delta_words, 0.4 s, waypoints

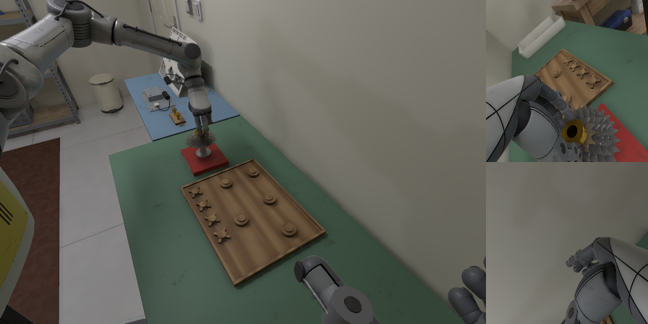R 94 147 70, -11 3 99, 95 31 10, 104, tips 9 -10 133, 25 112 135, 7 113 135, -11 113 131. L -167 517 801, 0 100 0, -37 0 93, 29, tips 15 -27 134, 26 -74 136, 6 -71 134, -11 -44 63. Base. Camera 654, -2 64 77, 100 3 0

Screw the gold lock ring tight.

R left 1 tipaway 0 L left 3 near 2 cw 11 close 15t503469490i498518495m500510496r500498497 B500500500
